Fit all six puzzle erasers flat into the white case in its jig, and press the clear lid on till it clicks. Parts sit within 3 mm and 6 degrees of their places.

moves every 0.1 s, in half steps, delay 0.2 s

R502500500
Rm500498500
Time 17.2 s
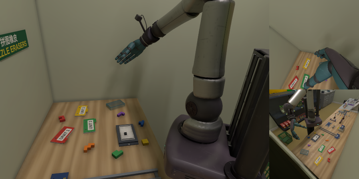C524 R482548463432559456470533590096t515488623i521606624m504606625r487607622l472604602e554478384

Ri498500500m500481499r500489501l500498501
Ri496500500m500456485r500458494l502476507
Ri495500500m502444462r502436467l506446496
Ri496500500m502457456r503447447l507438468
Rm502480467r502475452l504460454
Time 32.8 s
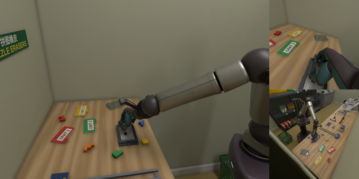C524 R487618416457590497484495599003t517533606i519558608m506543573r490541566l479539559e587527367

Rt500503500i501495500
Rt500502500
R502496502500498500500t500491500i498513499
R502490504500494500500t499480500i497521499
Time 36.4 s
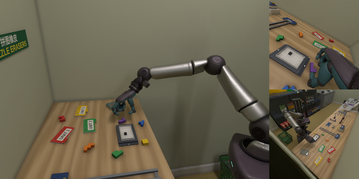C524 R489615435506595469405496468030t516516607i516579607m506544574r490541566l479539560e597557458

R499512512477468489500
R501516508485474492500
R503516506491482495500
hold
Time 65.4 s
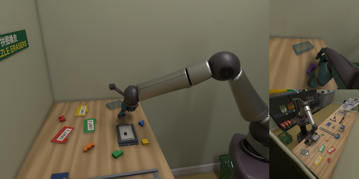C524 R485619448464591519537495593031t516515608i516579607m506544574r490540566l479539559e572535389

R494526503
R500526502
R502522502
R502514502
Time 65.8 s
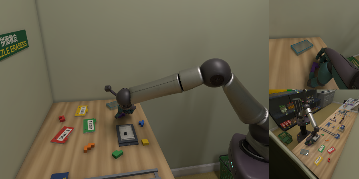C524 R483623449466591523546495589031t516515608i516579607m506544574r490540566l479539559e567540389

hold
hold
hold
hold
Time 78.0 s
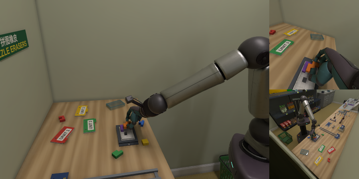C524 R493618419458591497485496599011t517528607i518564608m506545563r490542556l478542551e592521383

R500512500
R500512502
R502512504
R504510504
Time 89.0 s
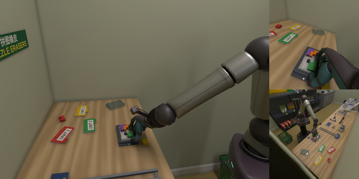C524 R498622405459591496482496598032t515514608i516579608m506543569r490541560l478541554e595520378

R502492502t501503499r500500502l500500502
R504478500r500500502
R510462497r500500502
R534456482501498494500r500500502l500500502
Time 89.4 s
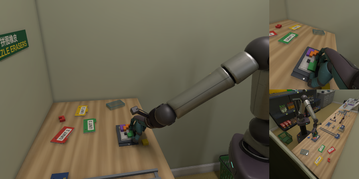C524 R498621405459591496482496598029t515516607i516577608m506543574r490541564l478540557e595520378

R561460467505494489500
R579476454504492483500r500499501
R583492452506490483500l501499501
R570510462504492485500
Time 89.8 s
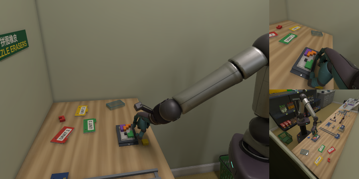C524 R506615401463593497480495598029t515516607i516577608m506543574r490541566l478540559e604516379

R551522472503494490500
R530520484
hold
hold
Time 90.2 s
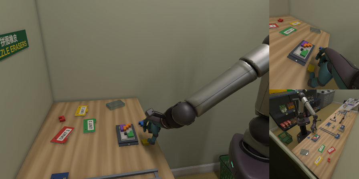C524 R515617395469595498476495597029t515516607i516577608m506543574r490540566l479539560e608514379

hold
hold
R493508507t501505500i501495500
R483518512
R483528512500502498500
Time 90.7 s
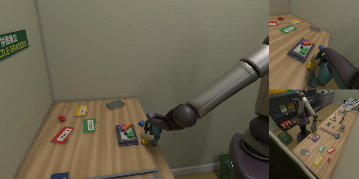C524 R516618395470595498476495597028t516517607i516576608m506543574r490540566l479539560e608514379

R491532507t500500499
R498528502t500502499i500497499m500500499r500500499l500500498
R502522502t500498500i500499500m500500501r500501500l500500499
R502514502t500502500i500496499m500500499r500500499
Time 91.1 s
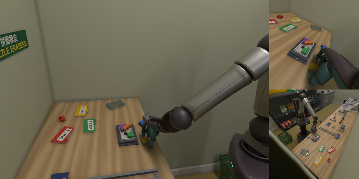C524 R513623397471596498477495597022t516521606i517572608m506543574r490540566l479539560e603516378

Rt500499500i500499500m500500501r500500501l500500501
Rt501501500i500501500
hold
Rt500501500
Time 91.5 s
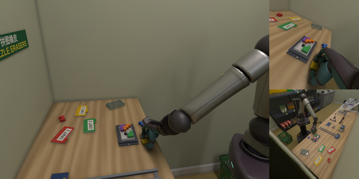C524 R513625397471596498477495597020t516521606i517570607m506543574r490540566l479539559e602517377

hold
Rt500505500i500495500
hold
hold
Rt500502500i500495500
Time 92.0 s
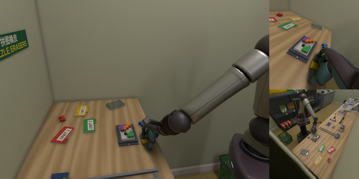C524 R513625397471596498477495597016t517525606i517568607m506543574r490540566l479539560e602517377

Rt500502500
Rt500497500i501495500
Rt500499499i500499499
Rt500503498i500497498m500500498r500500498l500501498
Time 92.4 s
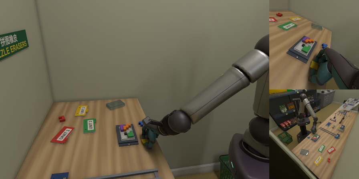C524 R513625397471596498477495597012t517526607i518564608m506543574r490540566l479539560e602517377

Rt501508497i501496497m500500497r500500497l501500497
Ri501495498m500500497
R504490500t501507498i501492497m500500497r500500497l501501497
R504474500m500500497r500500497l501500497
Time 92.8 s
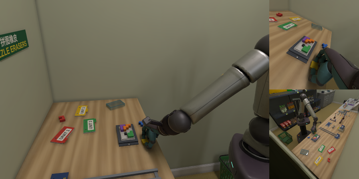C524 R513625397471596498477495597011t518528606i518565607m506543572r490540564l479539557e602517377

R492456503m500500497
R475440507500502502500t500507497m500500497r500500497l500500498
R447440514500504502500
R424452519498506502500m500500497r500500497l500500498
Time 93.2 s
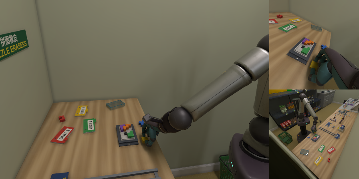C524 R512619397471596498477495597011t518528607i518564607m506543568r491540560l479539554e604516379

R410472525498506500500
R410490525498506500500m500500497r499501498l500501498e430532504
R426506521500506500500
R447520514
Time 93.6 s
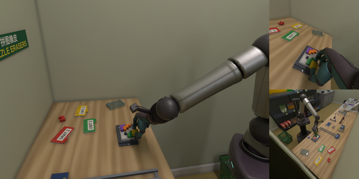C524 R499614400470595498480496598011t518528607i518564608m506544565r491540558l479540552e597519379

R469522508500504502500m500501498r500502499l500501499
R486516504
hold
hold
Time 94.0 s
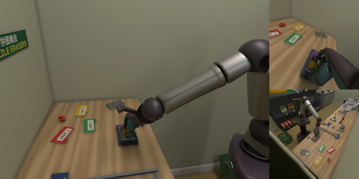C524 R491617402470595499482496598011t518528607i518564608m506544563r490542556l478541551e590523379

R502500502
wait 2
R502500502496498502500
R504502502493496505500
R504506502493496505500
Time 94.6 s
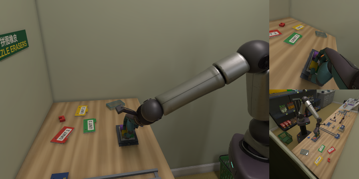C524 R491617402470595499483496598011t518528607i518564608m506545562r490542556l478541551e589523379

R504510502
R502512502
R504512504
R504508504
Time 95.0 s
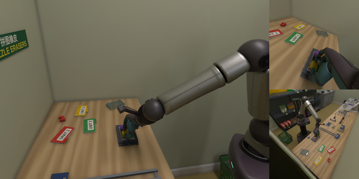C524 R491619402468595495481499598011t518528607i518564608m506545562r490542556l478541551e590522379

R504506502
R502504502
R502504504
R503504506
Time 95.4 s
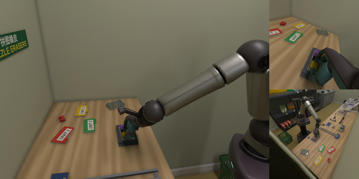C524 R492620402468595495481499598011t518528607i518564608m506545562r490542556l478541551e589523379

R502506504
R502506504
hold
hold
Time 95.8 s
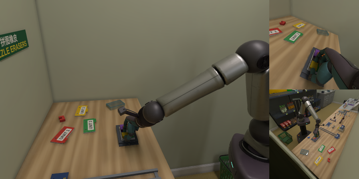C524 R491621402468595495481499598011t518528607i518564607m506545562r490542556l478541551e589523379

Rt499505498i501494498
Rt500502499i501498499
Rt500499500i500501500
Rt500496501i500503500
Rt499494500i499506500
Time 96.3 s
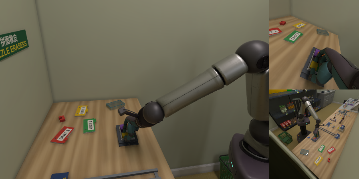C524 R491621402468594495481498598011t518528607i518564607m506545562r490542556l478541551e589523379

Rt497488501i497516500m500499505r500500503l500500503
Rt497487501i497518500m500498507r500499504l500499503
Rt498493500i497519500m500498508r500498507l501498506
Rt500499499i498513500m500500506l500499504
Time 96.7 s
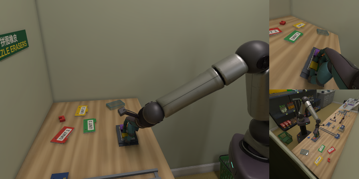C524 R491621402467594495481498598022t516519608i517570606m506544565r490542558l478541552e589523379

Rm500501505r500500504l500500503
Rr500500502l500500502
Ri498505502r500500502
R502500504i498504503
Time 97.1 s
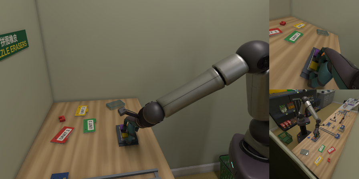C524 R491621402467594496481498598032t516515607i516582605m506543573r490541564l478540557e589523379

R502486504i499503503l500500501
R505470505498502500500i499502503r500500501l500500501
R514460518498508502500i499502502
R526458535498516504500i499501502
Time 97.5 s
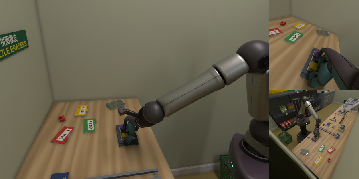C524 R492620402468595496481498598032t516516607i515582608m506544574r490540566l478540559e590523379

R545466557501526506500i499500501l501499501
R559476576501536506500i499500500
R569486589503542508500i500498499
R573494590503544508500i500497498
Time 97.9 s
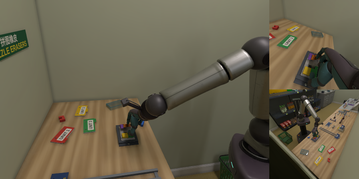C524 R497614410465594500493497600032t516516607i515582609m506544574r490540566l479539560e595520380

R569504587503542508500
R561512575503538508500i500498499
R547520557503530506500i500499500
R533526538502520504500
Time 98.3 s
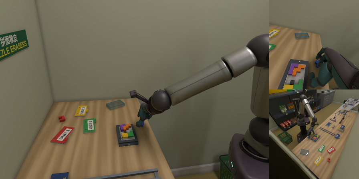C524 R508614424462592510517496599031t516516607i516579608m506544574r490540566l479539560e597518381

R519520522
hold
hold
hold
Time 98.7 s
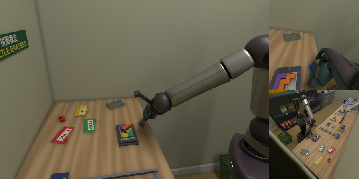C524 R511617429461591514525496597030t516516607i516579608m506544574r490540566l479539560e596519381

hold
R497488494500496500500t501505499i501495500
R490478487500492498500
R475474473500480496500i501495500
R461476460497470494500t500504500i500496500
R448484448497460494500t500501501i500499500
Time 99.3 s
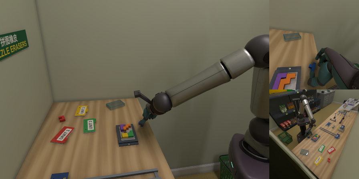C524 R511616428462591513523495597024t516520606i517575608m506544574r490540566l479539560e597519381

R441490441497456494500t500501500i500498499r500500499l500500499
R442498436497454494500t500501500i500499500r499500500l500501500
R445506440497458494500i500496499r500500499e483506510
R458516453497466494500i500499500r500500501
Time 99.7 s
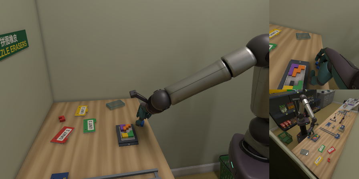C524 R502613419463593504502496600021t516522607i517572607m506544574r490540566l479539559e596519381

R470522467500476496500t500502499i500498499r500500499
R486518484500486498500t501500500i500501501r500500501
Rl500499500
hold
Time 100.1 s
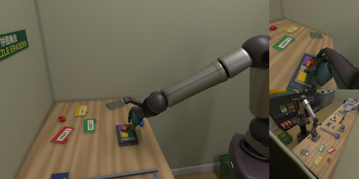C524 R495616412466594497483497599018t516524606i517570607m506544574r490540566l479540560e593520382

hold
Rr500500499
hold
R502502502
R502510502
R502516502
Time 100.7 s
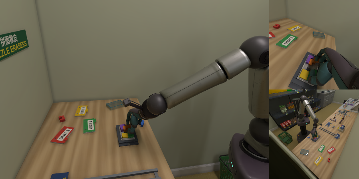C524 R495617411466594496481497598019t517523606i517570608m506544574r490540566l479539560e593520382

R502516500
R502512500
R502508500
hold
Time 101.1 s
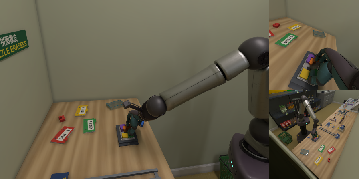C524 R495619411466594496481497598019t517523606i517570608m506544574r490540566l479539560e592521382

Rt499500501
hold
Rt499499501
hold
R504504502502502500500
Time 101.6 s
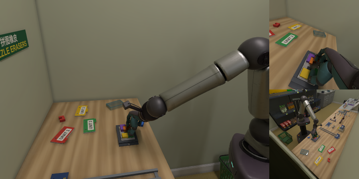C524 R495620411466594496481498598018t517524606i517570608m506544574r490540566l479539560e592521382

hold
Rt499499502
R502504502
Rt498494502i499506500
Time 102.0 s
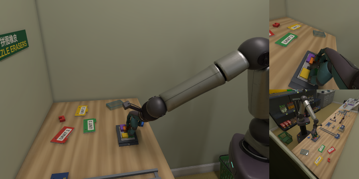C524 R495620411466594497482497598018t517523606i517570608m506544574r490540566l479539560e591521382

Rt496489502i499508499
Rt496488502
Rt496489502
Ri500501500
Rt497493500
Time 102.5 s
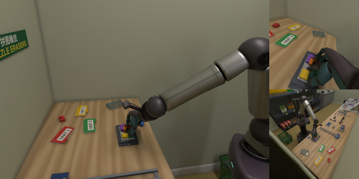C524 R495619411466594496482497598029t516516608i516578607m506544574r490540566l479539560e592521382

hold
Rt498496499
R502508500
R502494500t498498499
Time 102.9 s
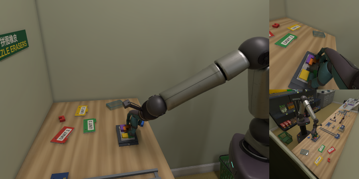C524 R495619411466594496482498598034t515512608i516578607m506544574r490540566l479539560e592521382

R504478502
R511470509502506502500t499500499
R523466522500514504500t501502499
R539474538501526506500t502504499
R548482549501534506500
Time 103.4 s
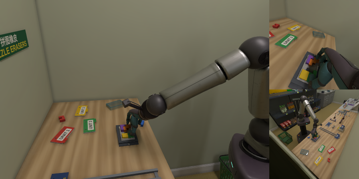C524 R495616412466594497483497599034t513512608i516578607m506544574r490540566l479539560e594520382

R557490558503542508500
R562498561503544508500
R561506559503542506500
R555510554503538506500
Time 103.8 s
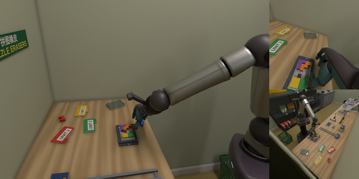C524 R502613420463593504502496600030t515515607i516578607m506544574r490540566l479539560e597518382

R541518541502530504500
R528524529500520504500
R516520516
hold
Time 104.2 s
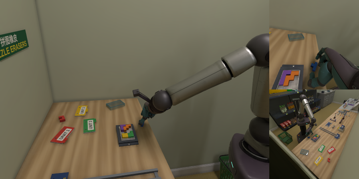C524 R510615428462591513523495597030t515515607i516578607m506544574r490540566l479539560e596519381

R506504503500502500500
hold
R502500500
hold
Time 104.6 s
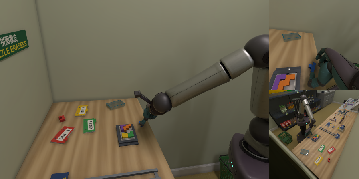C524 R512617430462591514526496597030t515515607i516578607m506544574r490540566l479539560e596519381

hold
R497488494500496500500
R491480489498490500500
R479474474494480499500
R468478464490472497500
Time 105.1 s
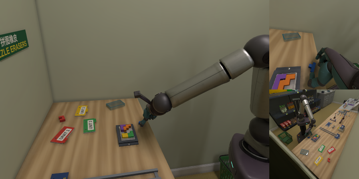C524 R511616429462591514524496597030t515515607i516578607m506544574r490540566l479539560e596519381

R458484451487464495500
R451490441485458496500
R446496438485454494500
R446502438485454494500
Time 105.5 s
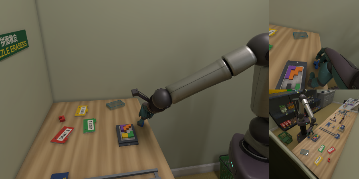C524 R505614421462593501507501600030t515515607i516578607m506544574r490540566l479539560e598518383

R451508443487458493500
R460514452487466495500
R474522469492476497500
R486530482494486499500
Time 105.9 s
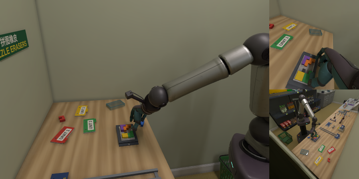C524 R496615411468594486483509598030t515515607i516578607m506544574r490540566l479539560e596519386

R495526493
hold
hold
hold
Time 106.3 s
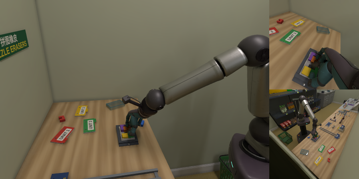C524 R494619408469593482477512597030t515515607i516578607m506544574r490540566l479539560e593520386

hold
R504500502500500500500i499501501
hold
Ri499501502
hold
R502502502
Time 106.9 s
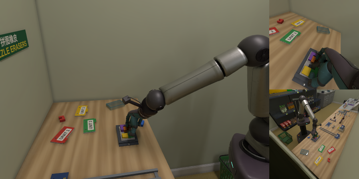C524 R494619408469593482477511597030t515515607i516578607m506544574r490540566l479539560e593520386

R502502504
R501502506i499502501
R501502508
R501502510
R501502510i499503501
hold
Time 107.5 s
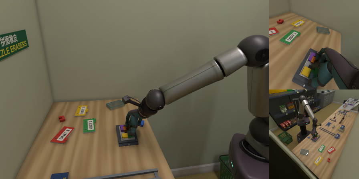C524 R494619409469593482477511597030t515515607i516577607m506544574r490540566l479539560e593520386

R503498506
R505494505i499503501
R507480505500502500500
R509470509500506502500i499503501
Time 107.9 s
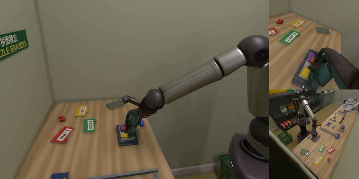C524 R494619410469593482477511597030t515515607i516578608m506544574r490540566l479539560e593520387

R518466518504514504500i500500499
R530472531507524505500i500498499
R543482543511532505500
R552488552513540507500e517494488
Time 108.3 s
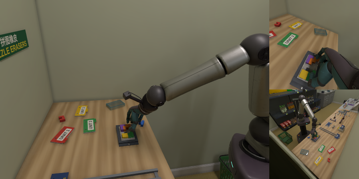C524 R496614412467593485483509598031t515515607i516580608m506544574r490540566l479539560e596518386

R559496557515544506500
R559502559515546506500
R557508556515544506500
R550512548515538504500
